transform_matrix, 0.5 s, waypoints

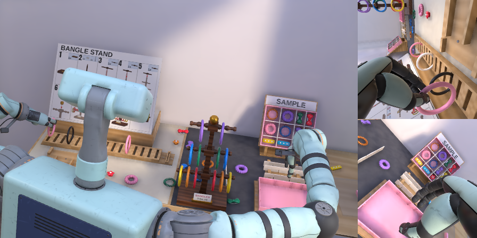R 654 -358 934, 0 0 -100, 96 28 0, 38, tips 12 14 104, 18 65 106, 3 65 105. L 565 517 846, 71 9 -70, -20 98 -8, 4, tips 13 -31 105, 17 -47 105, 4 -48 106. Base. Camera -542 -430 1801, 79 31 -53, 41 -91 9
right matrix: -0.280 0.960 0.000 0.654 0.960 0.280 -0.003 -0.358 -0.003 -0.001 -1.000 0.934; gripper: 0.038; thumb: 0.012 0.014 0.104; index: 0.018 0.065 0.106; middle: 0.003 0.065 0.105
left matrix: -0.676 -0.199 0.710 0.565 -0.197 0.977 0.086 0.517 -0.710 -0.081 -0.699 0.846; gripper: 0.004; thumb: 0.013 -0.031 0.105; index: 0.017 -0.047 0.105; middle: 0.004 -0.048 0.106
base: 0.000 0.000 0.000

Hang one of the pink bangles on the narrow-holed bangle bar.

right matrix: -0.280 0.960 0.000 0.654 0.960 0.280 -0.002 -0.358 -0.002 0.000 -1.000 0.934
left matrix: -0.677 -0.194 0.710 0.539 -0.197 0.977 0.080 0.510 -0.709 -0.085 -0.700 0.861; gripper: 0.000; thumb: 0.014 -0.040 0.102; index: 0.017 -0.042 0.103; middle: 0.004 -0.044 0.104
